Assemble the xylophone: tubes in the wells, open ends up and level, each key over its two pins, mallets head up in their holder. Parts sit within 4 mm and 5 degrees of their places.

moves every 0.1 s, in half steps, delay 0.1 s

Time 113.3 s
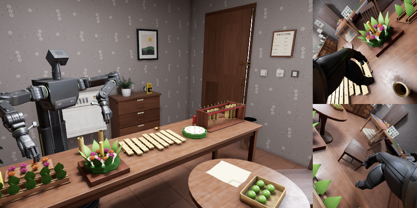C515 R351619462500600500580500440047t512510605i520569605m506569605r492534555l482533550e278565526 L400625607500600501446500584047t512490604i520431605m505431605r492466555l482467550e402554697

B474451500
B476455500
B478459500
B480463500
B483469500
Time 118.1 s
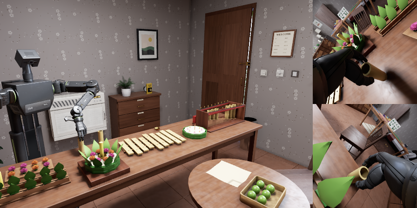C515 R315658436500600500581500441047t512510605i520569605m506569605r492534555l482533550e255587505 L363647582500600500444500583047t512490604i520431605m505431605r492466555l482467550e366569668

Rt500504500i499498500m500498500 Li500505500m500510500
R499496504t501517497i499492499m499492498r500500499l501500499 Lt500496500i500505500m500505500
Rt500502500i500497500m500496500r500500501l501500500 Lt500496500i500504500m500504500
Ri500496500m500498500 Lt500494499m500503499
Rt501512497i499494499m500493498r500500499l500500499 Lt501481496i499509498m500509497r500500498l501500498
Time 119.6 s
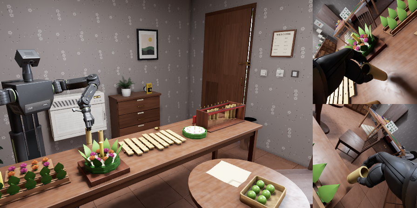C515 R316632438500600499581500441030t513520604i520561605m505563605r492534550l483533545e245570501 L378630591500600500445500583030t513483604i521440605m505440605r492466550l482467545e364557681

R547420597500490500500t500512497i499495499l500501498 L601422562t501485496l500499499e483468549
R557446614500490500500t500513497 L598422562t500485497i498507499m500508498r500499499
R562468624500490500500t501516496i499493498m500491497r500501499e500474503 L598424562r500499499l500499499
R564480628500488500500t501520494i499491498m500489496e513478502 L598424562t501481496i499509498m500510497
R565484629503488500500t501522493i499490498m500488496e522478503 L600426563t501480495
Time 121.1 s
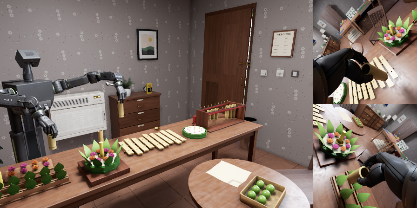C515 R354610513500600499592500461030t513519604i520561605m505562605r491536547l482535543e259552506 L430591623500600500446500584031t513484604i520440605m506440605r491464547l482465543e361551690

R562488624501490498500t501518495e588482542
R562488624501488498500t501520494i498491498m500489497 Lt501478494
R560488626503488500500t501522494i498490498m500488497
R560488626502488501500
R562488624500490500500e588492570 Lt501480495
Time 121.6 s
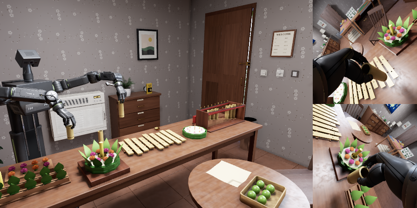C515 R368608541500600499595500469030t513519604i520561605m505562605r491536547l482535543e278548516 L430591623500600500446500584030t513483604i520440605m504440605r491464547l482465543e361551690

R562486624501490498500e585490577
R559488620501490498500t501519494i499491498m500489496 Lt501481496i499509498m501510497
R549488603501490498500t501518495i499492498 Lt500482496m501509497
R538490581501492498500m500490497 Lt500483496i499508498
R521494547
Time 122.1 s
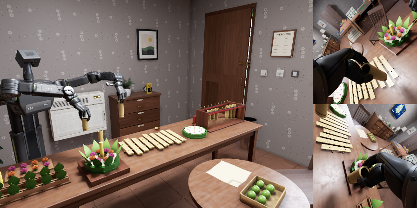C515 R382605568499600500597501477030t512519604i520561605m505562605r491536547l482535543e296547532 L430591624500600500446500584031t513484604i520440605m505440605r491464547l482465543e361551690

Rt501519495 Lt501483496m500508497
hold
Lm500509497
Lt501482496
Lt501481495i499509498m499510497
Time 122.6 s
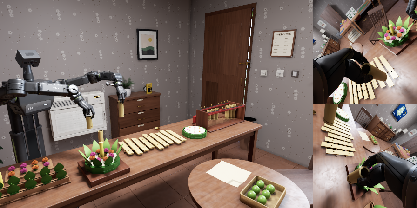C515 R385605574500600500598500478030t512519604i520561605m505562605r491536547l482535543e299547536 L430591623500600500446500584031t512484604i520440605m506440605r491464547l482465543e361551690

Lt502480495
hold
R495500497 L495496497
R495500494
hold
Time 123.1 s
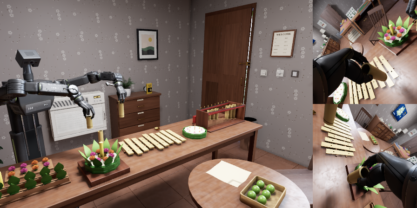C515 R385605574500600500598500478030t512519604i520561605m505562605r491536547l482535543e299547536 L430591623500600500446500584030t512483604i521441605m505440605r491464547l482465543e361551690

L496498499
hold
hold
B500501500
B503505499
L496498499 B507513498
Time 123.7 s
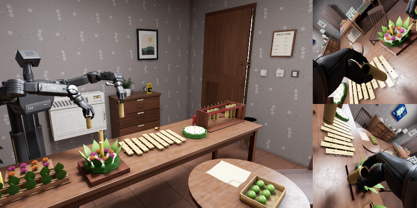C515 R385605573500600500598500478030t512519604i520561605m505562605r491536547l482535543e299548536 L430591623500600500446500584030t512483604i521440605m505440605r491464547l482465543e361551690

R500500503 B511523497
B515532496
B520540495
B524547494
B526553493
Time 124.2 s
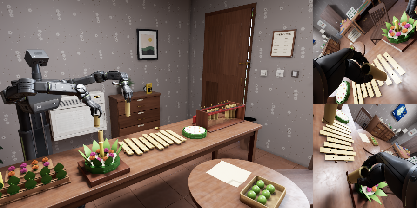C515 R398605581500600500597500477030t512519604i520561605m505562605r491536547l482535543e310548544 L444591630500600500447500585030t512483604i521440605m505440605r491464547l482465543e374551697

B528558493
B529561492
B531562492
B531562492
B531562492
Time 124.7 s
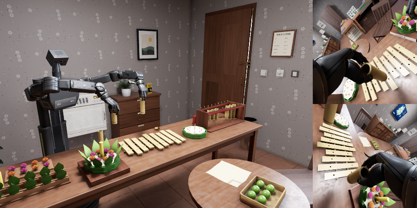C515 R425605598500600500597500474030t512519604i520561605m505562605r491536547l482535543e335548562 L473591645500600500450500586030t512483604i521440605m505440605r491464547l482465543e403551713

B529559492
R494498498 B527555493
B524550494
B522544495
B518536495
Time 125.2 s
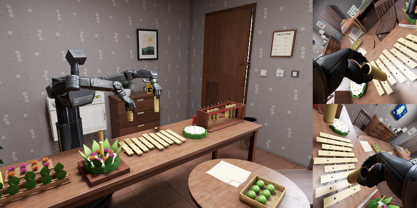C515 R451605612500600500596500472030t512519604i520561605m505562605r491536547l482535543e361548578 L500591658500600500452500588030t512483604i521440605m505440605r491464547l482465543e433551729

B514528496
B509519497
B505510499
B502505500
B503508499
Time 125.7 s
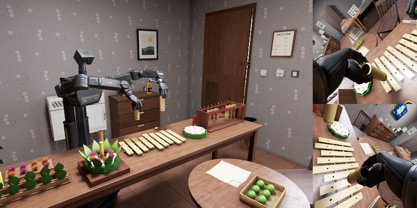C515 R461605617500600500596500471030t512519604i520561605m505562605r491536547l482535543e372547585 L511591663500600500453500588030t512483604i521440605m505440605r491464547l482465543e446551735

B507517498
B511527496
B515536496
B518543495
B520549494
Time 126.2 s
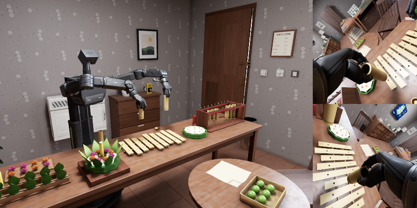C515 R471605623500600500595500470030t512519604i520561605m505562605r491536547l482535543e381548592 L521591668500600500454500589030t512483604i521440605m505440605r491464547l482465543e456552740

B522554493
B524558492
B525561492
B526563492
B526563493
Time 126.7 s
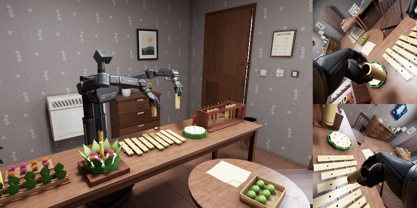C515 R496605638500600500594500467030t512519604i520561605m505562605r491536547l482535543e404548609 L547591682500600500456500590030t512483604i521440605m505440605r491464547l482465543e484551755

B525561493
B524559493
B523555493
B521550493
B518543494
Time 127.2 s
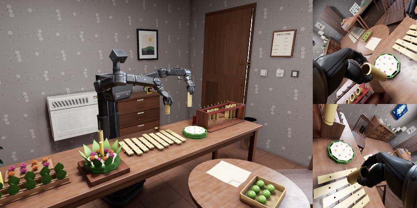C515 R523605653500600500594500465030t512519604i520561605m505562605r491536547l482535543e431548626 L575591695500600500458500591030t512483604i521441605m504440605r491464547l482465543e514551770

Lt501482496i497508498m501511497 B515536495
B511528497
B508520498
Lt501483496m500509497 B504510499
B502505499
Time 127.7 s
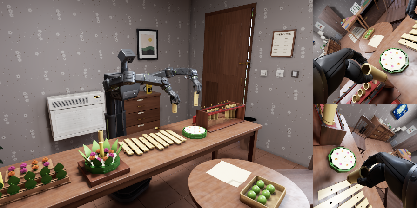C515 R536605660500600500593500463030t512519604i520561605m505562605r491536547l482535543e445547635 L590591702500600500460500592030t512483604i519441605m506440605r491464547l482465543e531551778

Li500507499 B502507499
B505516498
B508525498
Li499507498 B510533497
Lt501484497 B512541497
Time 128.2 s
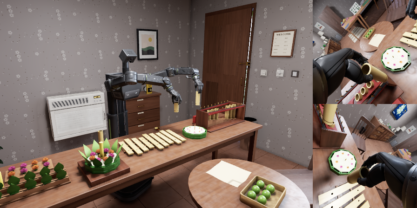C515 R542605663500600500593500463030t512519604i520561605m505562605r491536547l482535543e451548639 L595590704500600501460500592030t512483604i519441605m505440605r491464547l482465543e537551782

Ri498491498m501489496 Lt501485497i499506498m500508497 B515547496
B517553495
Lt501484496 B518557494
Lt501482496i499507499m500509497 B518560494
Rt502520495 Lt501480495m500510496 B519562495
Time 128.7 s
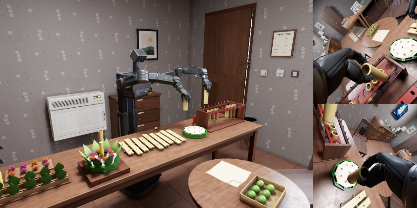C515 R564605677500600500592500461030t512519604i519561605m506562605r491536547l482535543e471548654 L618591718500600500462500592030t512483604i519441605m506440605r491464547l482465543e560551795

Lt501480495i499509498m500511496 B519563495
Rt502520494 B520563494
Lt501481495i499508498m500510497 B519561494
Rm499490497 Li499507498 B518558495
Rt501521494 B517554495
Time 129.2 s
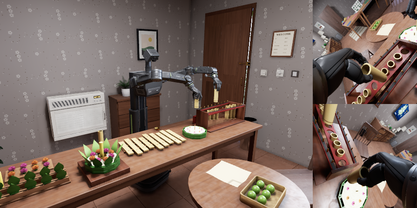C515 R591605694500600500591500459030t513519604i519561605m506562605r491536547l482535543e498548673 L646591734500600500464500593030t512483604i519441605m506440605r491464547l482465543e589551812

Lt501482496 B516549496
B514543496
B511537497
Lm499510497 B508529497
B506520498
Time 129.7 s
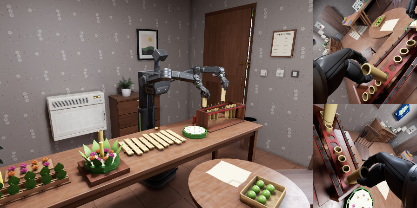C515 R611605706500600500591500458030t513519604i519561605m505562605r491536547l482535543e518548686 L666591745500600500465500594030t512483604i519441605m506440605r491464547l482465543e611551824

B504511499
hold
hold
hold
hold
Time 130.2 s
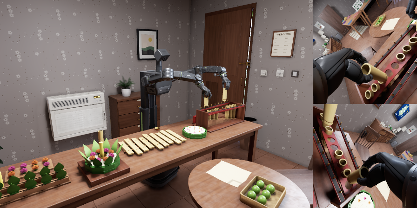C515 R614605707500600500591500458030t513519604i519561605m505562605r491536547l482535543e522548689 L669591746500600500465500594030t512483604i519441605m506440605r491464547l482465543e617551827

hold
hold
hold
hold
R491516489 L491518489
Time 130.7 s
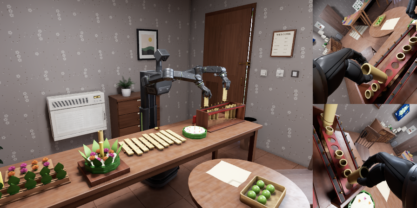C515 R614605708500600500591500458030t513519604i519561605m505562605r491536547l482535543e523548689 L670591746500600500465500594030t512483604i519441605m506440605r491464547l482465543e617551827

R487536481498502499500 L487542476500502500500t501483496i499506499
R483562468 L484570460502504501500
R480576462497504500500 L483586451
R485574470 L485584462501504498500
R489562485e503530495 L488570479
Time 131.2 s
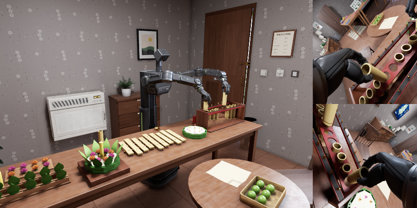C515 R612614703500600499590500457030t513519604i519561605m505562605r491536547l482535543e521552687 L668601741499600501467499594030t512483604i519441605m505440605r491464547l482465543e618556822

R494536498e506514502 L492540497
R495514504e506510502
R496502502e502504501 L496502502
hold
hold
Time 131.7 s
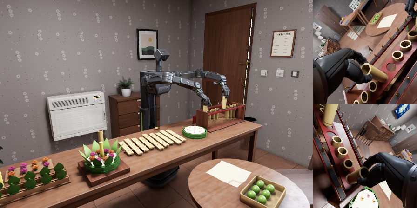C515 R611623701500600498590500456030t513519604i519561605m505562605r491536547l482535543e522556686 L667611738500600501468499595030t512483604i519441605m505440605r491464547l482465543e618560821

hold
hold
R499500502501500498500 L496500502497500500500
R499504502504500498500 L498504503494500501500
R497506500 L497506500
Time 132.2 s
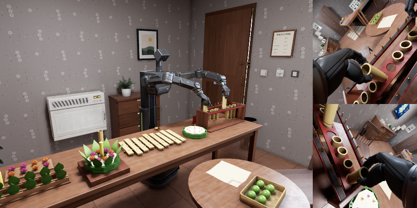C515 R611623701500600499590500456030t513519604i519561605m505562605r491536547l482535543e522556686 L667611738500600500468500595030t512483604i519441605m505440605r491464547l482465543e618560821

R497506500t500521494m500489497 L497506500
R496508499 L496508499
R496510499 L497510500e499500492
R497514500 L496512502
R497514500 L497512500
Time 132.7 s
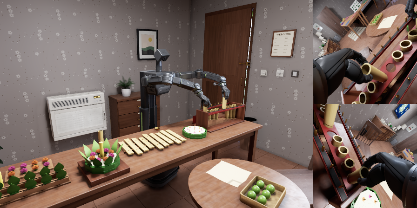C515 R611625701500600500590500456030t512519604i519561605m505562605r491536547l482535543e522557686 L667613738500600499468501595030t512483604i519441605m505440605r491464547l482465543e618561822

R497510500 L496508499
Rt501520495i500492499
Lt500482496i500507499m500511496
L497506500
Rt501519495
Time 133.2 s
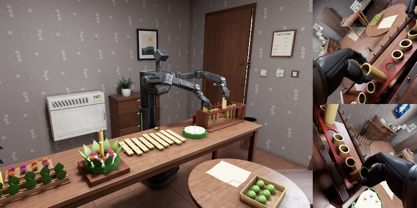C515 R611627701500600500590500456030t512519604i520561605m506562605r491536547l482535543e522559686 L667614738500600498468502595030t512483604i519441605m505440605r491464547l482465543e618561821

Rt501516496i499493499m500490497
Rt501515496i499494498m500491497 L497498500500500500500
Rt501514496 L497490500500496500500
Rt501514497i499495499 L497490500500484500500t500484497i499506499m499510497
Rt502517496i499494499 L497490500500468500500i499505499m499509497
Rt503522494i499492499m499489497 L494492501500458500500t501485497
Ri499491498 L494494501500452500500t502486497i499504499m500508497
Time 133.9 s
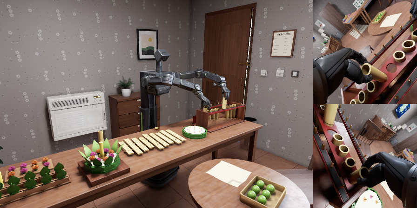C515 R612627701500600500590500456030t512518604i520560605m506562605r491536547l482535543e522559686 L667614738500600499463501593030t511483604i520442606m506440605r491464547l482465543e618559822

L494498501500452500500t502487497i499503499
Rt501520494 L497500500500454500500t501488497e496482488
L498508499500468497500t501487497
Rt501519495i499492499 L497514500t501484497i500506499m500510497
L496512499500496500500t501480495i499508498m500511496
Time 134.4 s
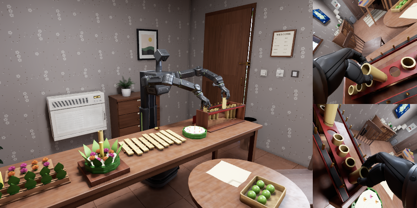C515 R611627701500600500590500456030t513519604i520560605m505562605r491536547l482535543e522559686 L667614738500600498432501573030t512483604i519441605m505440605r491464547l482465543e617554821

Rt501518495 Lt501479495m500512496
Rt501517496m500490497 L497500500t501480495
Rt501516496i499493498m500491497 Lm499511496
Rt501514496i499494498
Rt501513497m500492498 L494502501t501482496i499506499
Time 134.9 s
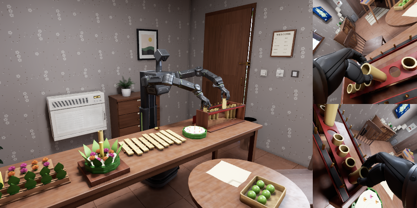C515 R611627701500600500590500456030t513519605i520561606m505562605r491536547l482535543e522559686 L667616738500600498431501572030t512483604i520441605m506440605r491464547l482465543e617554821

Rt501514497 L494518501
Rt501520495i499492499m500490497 L496540499
Rt502522493i499491498m500489496 L497562500t501483496m500510497
R497504500m500488496 L497576500501500498500
R497526500t501521494 L496578499t501484496
